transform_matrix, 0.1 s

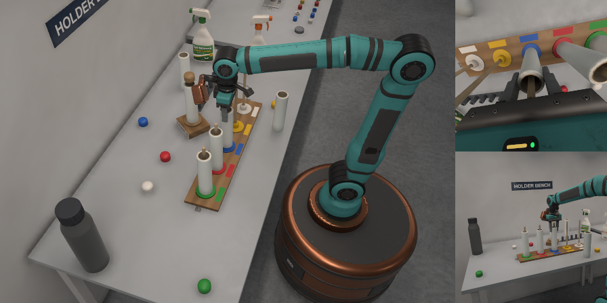R 557 49 186, 0 0 -100, 1 100 0, 45. Base. Camera 304 1065 1145, 16 -65 -74, -97 -25 1
matrix: -1.000 0.011 -0.003 0.557 0.011 1.000 -0.003 0.049 0.003 -0.003 -1.000 0.186; gripper: 0.045
base: 0.000 0.000 0.000

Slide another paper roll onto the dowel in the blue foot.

matrix: -1.000 0.011 -0.002 0.557 0.011 1.000 -0.003 0.049 0.002 -0.003 -1.000 0.181; gripper: 0.043
